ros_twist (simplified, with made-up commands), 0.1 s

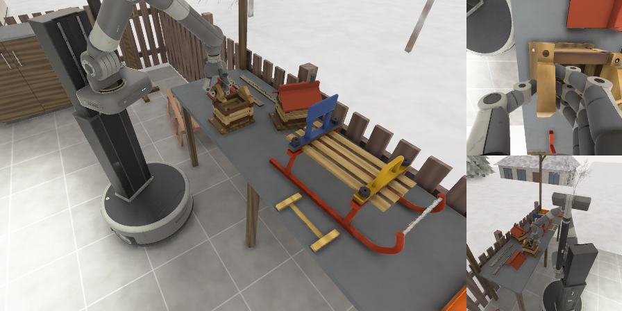R 426 332 195, 2 4 -100, 53 85 4, 17, tips 0 -21 174, 30 19 178, 0 19 178, -30 20 178. Base. Camera 1053 -654 867, -35 63 -69, 88 47 -2

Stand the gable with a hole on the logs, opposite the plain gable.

twist: {linear: {x: 0.050, y: -0.020, z: -0.002}, angular: {x: 0.01, y: 0.00, z: 0.03}}
gripper: {position: 0.002}
thumb: {thumb_x: 0.000, thumb_y: 0.000, thumb_z: 0.000}
index: {index_x: 0.000, index_y: 0.000, index_z: 0.000}
middle: {middle_x: 0.000, middle_y: 0.000, middle_z: 0.000}
ring: {ring_x: 0.000, ring_y: 0.000, ring_z: 0.000}
cmd_vel: {linear: {x: 0.000, y: 0.000}, angular: {z: 0.00}}
